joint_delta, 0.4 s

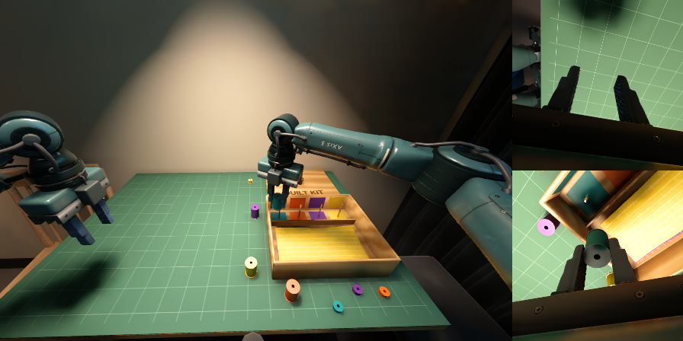R joints 95 21 -87 83 -86 95 92, 503 -70 930, 0 0 -100, -50 -87 0, 28. L joints 121 74 -108 117 -77 98 133, 373 335 966, -1 0 -100, 100 1 -1, 44. Torso joints 309. Base. Head -1 31. Camera 119 -1 1260, 86 -1 -52, -2 -100 0

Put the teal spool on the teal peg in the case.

R489488492420484489431495 B500500500
